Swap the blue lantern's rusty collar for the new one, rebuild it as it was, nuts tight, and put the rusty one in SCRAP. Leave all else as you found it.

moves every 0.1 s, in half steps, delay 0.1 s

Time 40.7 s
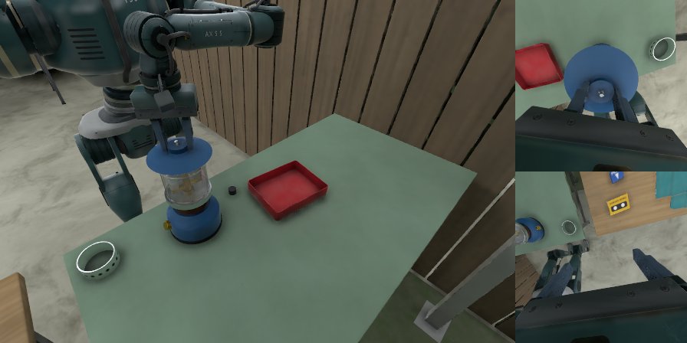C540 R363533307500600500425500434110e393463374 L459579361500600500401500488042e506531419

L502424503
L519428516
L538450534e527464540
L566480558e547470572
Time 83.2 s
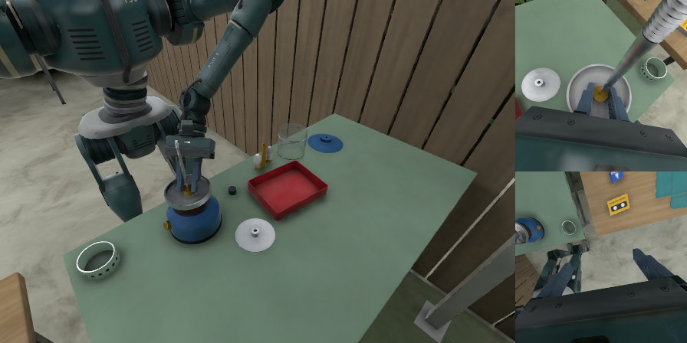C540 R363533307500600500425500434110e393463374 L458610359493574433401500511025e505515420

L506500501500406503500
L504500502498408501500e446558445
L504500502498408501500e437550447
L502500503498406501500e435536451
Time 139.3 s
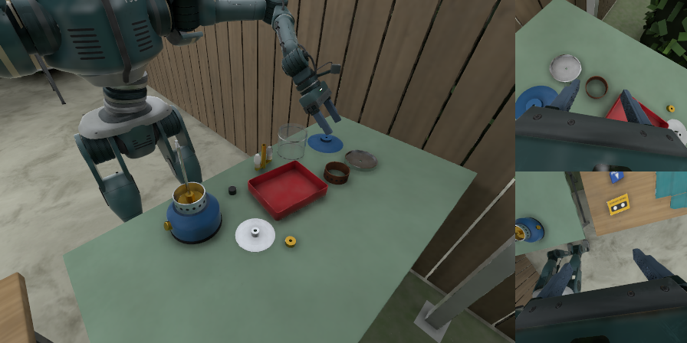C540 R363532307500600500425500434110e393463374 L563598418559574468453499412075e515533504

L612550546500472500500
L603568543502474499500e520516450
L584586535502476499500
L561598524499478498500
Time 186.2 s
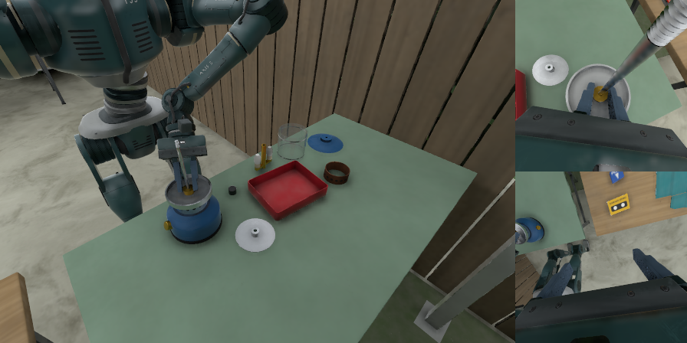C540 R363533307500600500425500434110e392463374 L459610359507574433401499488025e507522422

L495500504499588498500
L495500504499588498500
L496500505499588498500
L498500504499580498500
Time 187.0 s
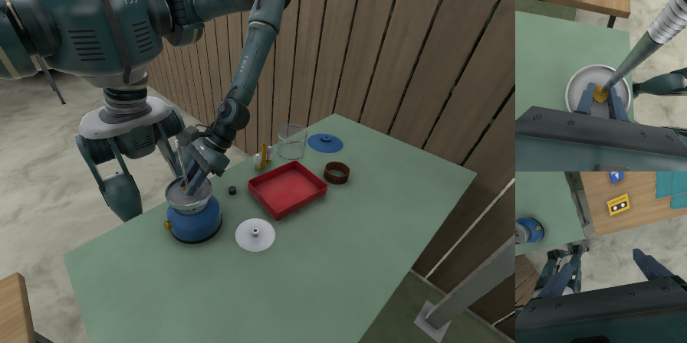C540 R363533307500600500425500434110e392463374 L457610360444574462443499582025e509514426

hold
L502502503499510498500
L502504503499522498500
L502506503499534498500e498520491
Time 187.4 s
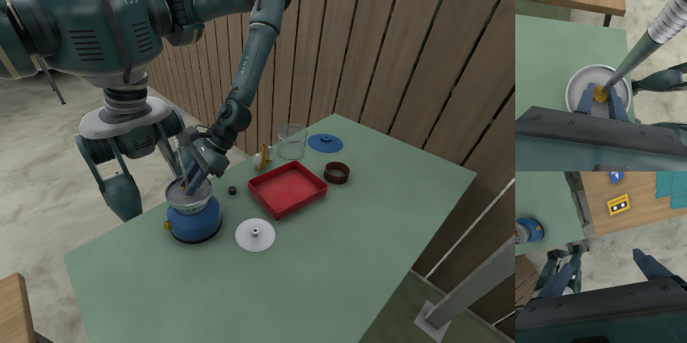C540 R363533307500600500425500434110e392463374 L457610360442574465448499585025e509515426

L501510504499544498500e501536492
L501510504499546498500e502548489
L501512504499546498500e499548488
L502512503499546498500e494548485
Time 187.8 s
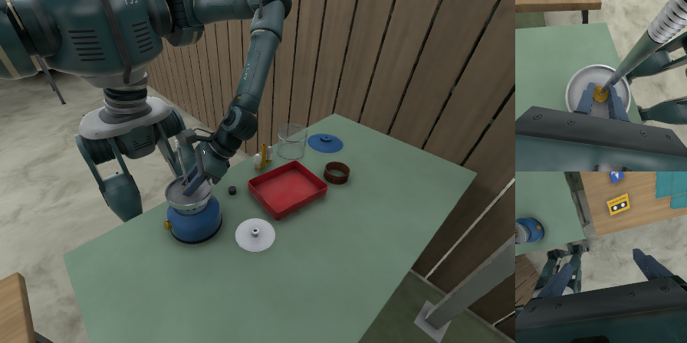C540 R363532307500600500425500434110e392463374 L456610360434574484476499597025e508521424

L502512503499548498500e486544478
L502512503499548498500e476534468
L502512503499546498500e469524463
L502512503499540498500
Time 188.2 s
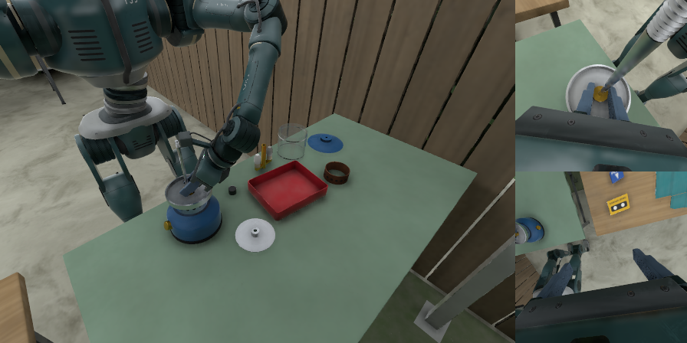C540 R363532307500600500425500434110e392463375 L456610361433574506509500600025e505529419

L504512502499532498500
L504512502499520498500
hold
hold
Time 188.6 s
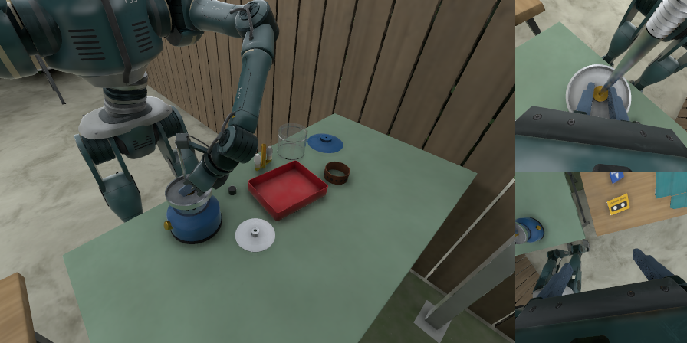C540 R363532307500600500425500434110e392463374 L457610361435574519529500596025e501531414

L502502499500500500500
hold
hold
hold
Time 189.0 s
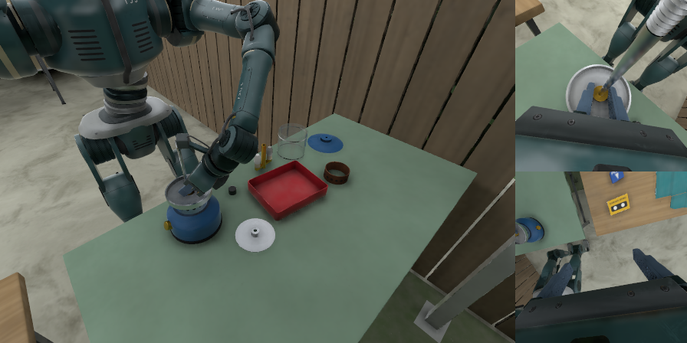C540 R363533307500600500425500434110e392463374 L457610361435573520529500596025e501531414

L500500500500500500500
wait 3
L500500500500500500517
hold
hold
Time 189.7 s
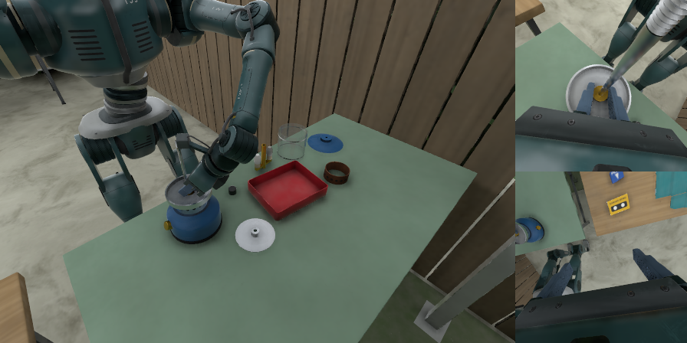C540 R363532307500600500425500434110e392463374 L457610361435573519528500596026e501531415

hold
hold
L500500500500490497500
L502500499499468496500
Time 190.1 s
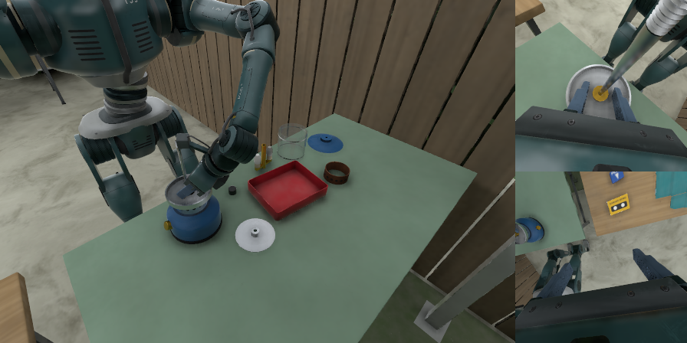C540 R363532307500600500425500434110e392463374 L457610361435573519529500596042e501531415

L502500496499436498500
L501498494500410500500
L501498494500396500500
L501498492500392500500
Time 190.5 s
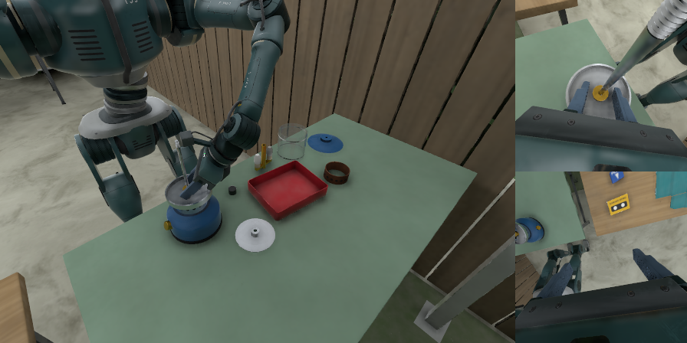C540 R363532307500600500425500434110e392463374 L457610361434574492487500599042e509526424

L501500492500392500500
L504498492498392501500
L507498492498392501500e457450457
L511498494500390500500e467492457
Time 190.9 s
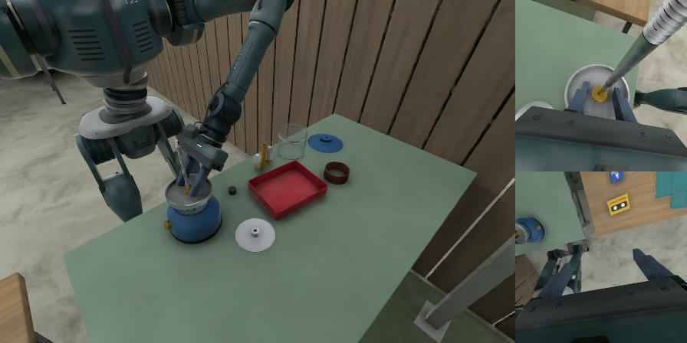C540 R363532307500600500425500434110e392463374 L457609359458574447421499561042e510513428

L512500499500404497500e487536470
L510504503500424497500e505564484
L506494505502452499500e513558500
L503480508500478500500e522532519
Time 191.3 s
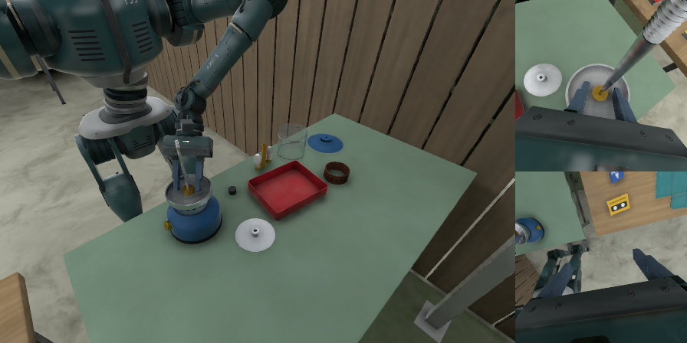C540 R363533307500600500425500434110e392463374 L458609359497574433400499503042e506517421

L501470524e520504527
L496464548499500498540e523486533
L508464564503502500540
L531472567508500501540e537480572
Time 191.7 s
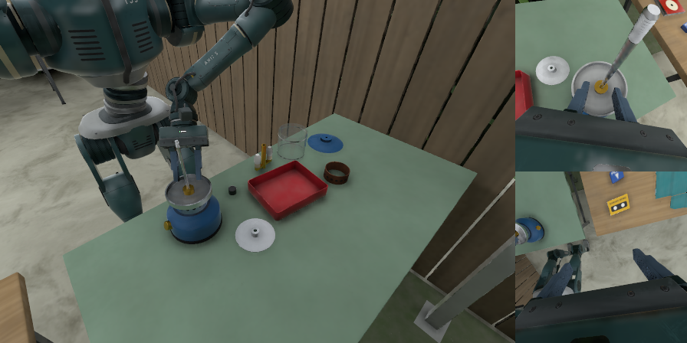C540 R363533307500600500425500434110e392463374 L458604365508574433401499487043e510520426

L562484569514500502540e553496613
L588496567518500501540e557512645
L607504565522500503540e543520660
L611510564525500504500e524520652
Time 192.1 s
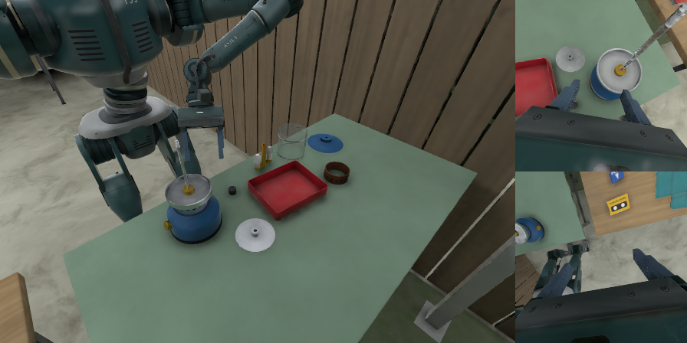C540 R363532307500600500425500434110e392463374 L470600379507580440401499487079e520519449

L611512564527500502500e508526637
L609516568530500503500e498532620
L605518576531502504500e488522594
L601518581532502503500e487514582
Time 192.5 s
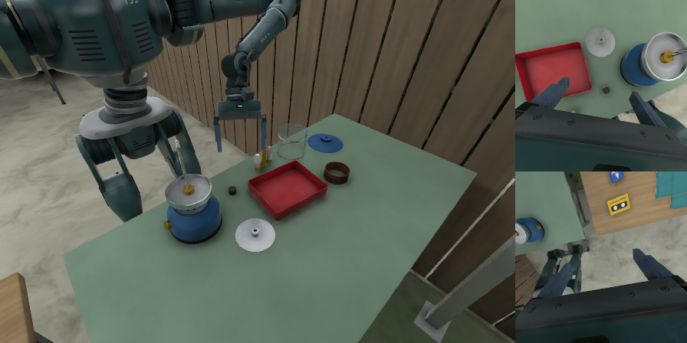C540 R363533307500600500425500434110e392463374 L494602393505590457401499487110e523524479

L596518588531502502500
L593522593531500502500
L586522598530500503500
L580522603527500502500
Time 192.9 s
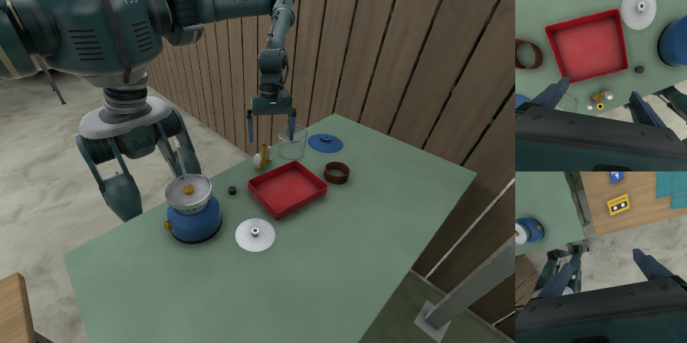C540 R363533307500600500425500434110e392463374 L514606412502597478401499487110e519527494

L570520605524500502500
L558518607521500502500
L543516590516500501500
L526512561510500500500
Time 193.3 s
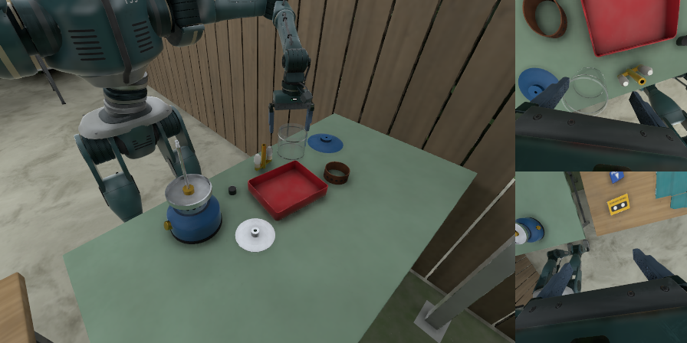C540 R363533307500600500425500434110e392463374 L529611434500600495401499487110e515530505

L513506533
hold
hold
hold
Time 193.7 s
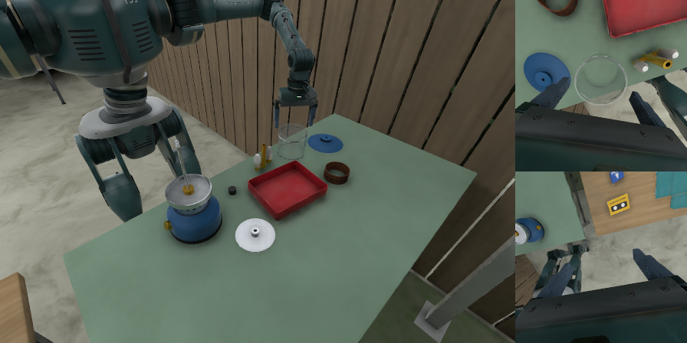C540 R363533307500600500425500434110e392463374 L533612443500600499401499487110e512531510

hold
L500524500
L500548500
L500554500
